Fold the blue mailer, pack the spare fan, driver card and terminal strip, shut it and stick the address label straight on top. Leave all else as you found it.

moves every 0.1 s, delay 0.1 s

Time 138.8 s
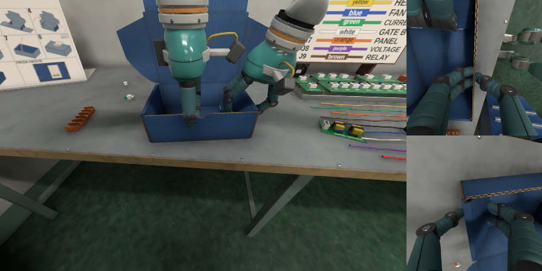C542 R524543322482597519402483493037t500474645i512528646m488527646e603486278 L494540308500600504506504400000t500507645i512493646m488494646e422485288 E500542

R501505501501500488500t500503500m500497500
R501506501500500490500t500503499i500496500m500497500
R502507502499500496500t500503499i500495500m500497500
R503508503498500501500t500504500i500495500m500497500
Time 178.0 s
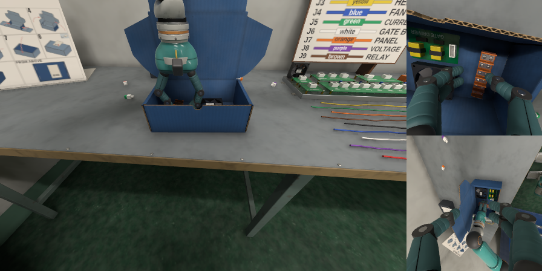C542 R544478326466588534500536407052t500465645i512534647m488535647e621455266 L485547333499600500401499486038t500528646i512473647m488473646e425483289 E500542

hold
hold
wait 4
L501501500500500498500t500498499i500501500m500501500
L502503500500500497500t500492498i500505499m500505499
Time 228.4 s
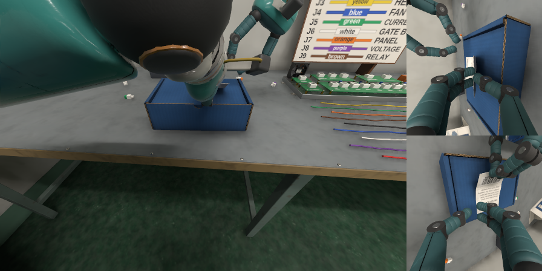C542 R519522341449586501414449502008t500487645i512512646m488512647e598460285 L504528324516551584491586449000t500505642i512494644m488494644e421510275 E500542

R468505504500500506500e483509508
R471507503501500506500e484508507
R477509503
R483511502
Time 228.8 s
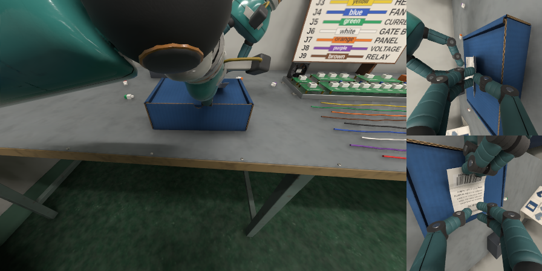C542 R506524343441581501419441502008t500487645i512512646m488512647e591464288 L505528325516551584491586449000t500505642i512494644m488494644e422510275 E500542

R491512501
R497511500
R502509500
R502508499
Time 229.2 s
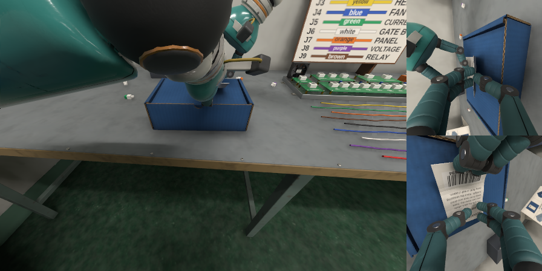C542 R502529344441581501419441502008t500488645i512512646m488512647e587468289 L505528324516551584491586449000t500505642i512494645m488494644e421510275 E500542

hold
hold
R500503500t500495502
Rt500494503
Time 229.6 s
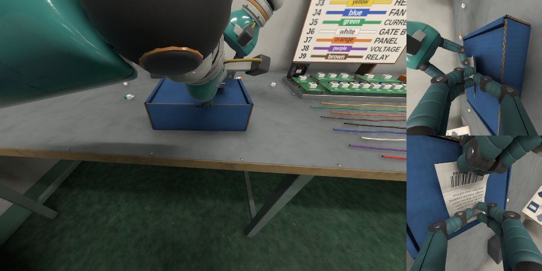C542 R503530344441581501419441502004t500491644i512512646m488512647e587469289 L504528325516551584491586449000t500506642i512494645m488495644e421510275 E500542

Rt500493503 Lt500487493i500515492m500515491
Rt500492503 L500499501t500492497i500511495m500511494
Rt500491504 L500498501t500496498i500507497m500507496
Rt500490504 L500497502t500498499i500502499m500502499
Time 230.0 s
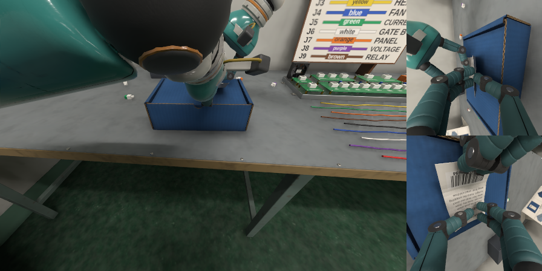C542 R503530344441581501419441501004t500491644i512512646m488512647e587469289 L504528325516551584491586449000t500506643i512493645m488495644e421510275 E500542

Rt500490504 Lt500500499i500499500m500499500
Rt500490504 L501498502t500501500i500498500m500497501
Rt500489504 L501498502t500499499i500500499m500499500e501495504
L501497502t500501500i500499500m500498500e501495504
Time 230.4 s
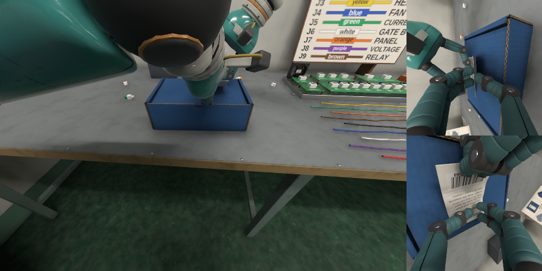C542 R503530344441581502419441501006t500489645i512512646m488512647e587469289 L505527325516551584491586449000t500508643i512491645m488493644e422510276 E500542

Rt500489503 L500498501t500503500i500497500m500496500
Rt500489503 L500497493t500511502i500491501m500490502
Rt500488503 L499497485i500493501m500493502
L498495478t500512501i500492501m500491502
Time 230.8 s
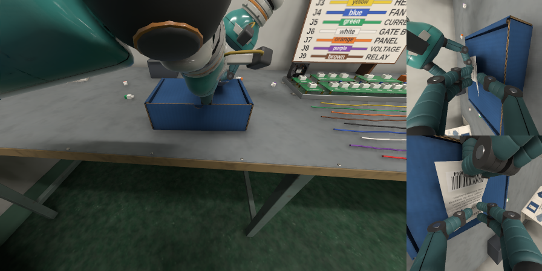C542 R503530343441581501419441501007t500489645i512512646m488512647e587468289 L504526324515551584491586449012t500516645i512486646m488488645e422509276 E500542

Rt500488504 L495493476498502502500t500509500m500494501
Rt500488504 L488491479494509507500t500507500
R501505500500500498500 L482490485490517512500t500504500i500498500m500497500e470475506
R499505500499500491500 L477489489489520514500t500498500e463465507
